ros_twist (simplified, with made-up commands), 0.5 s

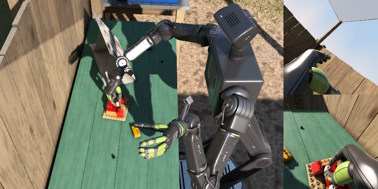R 540 -160 75, -23 29 -93, 79 61 0, 3, tips 15 33 124, 16 58 125, 6 45 63, -10 42 56, -22 42 51. L 433 445 623, 98 9 16, 14 -92 -35, 96, tips 15 12 123, 21 -106 124, 4 -106 125, -13 -107 122, -28 -104 102. Base. Camera 457 1074 1512, -3 -67 -74, -100 3 2

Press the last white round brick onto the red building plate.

right_twist: {linear: {x: 0.005, y: 0.001, z: -0.034}, angular: {x: 0.00, y: 0.00, z: 0.00}}
right_gripper: {position: 0.000}
right_thumb: {thumb_x: 0.000, thumb_y: 0.000, thumb_z: 0.000}
right_index: {index_x: 0.000, index_y: 0.000, index_z: 0.000}
right_middle: {middle_x: 0.000, middle_y: 0.000, middle_z: 0.000}
right_ring: {ring_x: 0.000, ring_y: 0.000, ring_z: 0.000}
right_little: {little_x: 0.000, little_y: 0.000, little_z: 0.000}
left_twist: {linear: {x: 0.000, y: 0.000, z: 0.000}, angular: {x: 0.00, y: 0.00, z: 0.00}}
left_gripper: {position: 0.096}
left_thumb: {thumb_x: 0.000, thumb_y: 0.000, thumb_z: 0.000}
left_index: {index_x: 0.000, index_y: 0.000, index_z: 0.000}
left_middle: {middle_x: 0.000, middle_y: 0.000, middle_z: 0.000}
left_ring: {ring_x: 0.000, ring_y: 0.000, ring_z: 0.000}
left_little: {little_x: 0.000, little_y: 0.000, little_z: 0.000}
cmd_vel: {linear: {x: 0.000, y: 0.000}, angular: {z: 0.000}}
